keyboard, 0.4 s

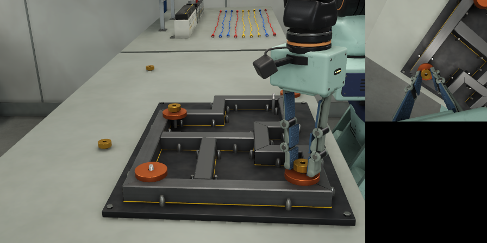R 180 325 630, 1 100 -1, -70 1 72, 28. Base. Camera 1251, -2 37 93, 100 5 0

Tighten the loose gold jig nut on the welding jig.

> z10
